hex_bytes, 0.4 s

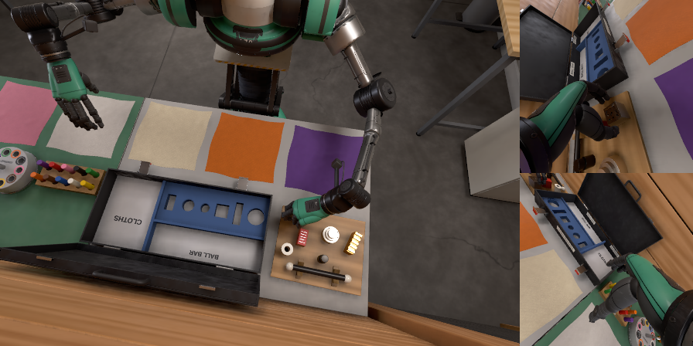R -444 627 426, 0 100 0, 27 0 -96, 96, tips 15 -12 123, 21 106 124, 4 106 125, -13 107 122, -28 104 102. L 140 821 164, 1 99 -13, 100 -1 4, 57, tips 15 -11 125, 23 -83 125, 6 -82 125, -10 -40 66, -22 -39 60. Base. Camera 1687, 1 94 35, 100 -1 0

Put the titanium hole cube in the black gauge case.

80080080080080080000080080080080080080080080080080080080080080080081880688380080080069B800800800800800800800800800800800800800800800800800800
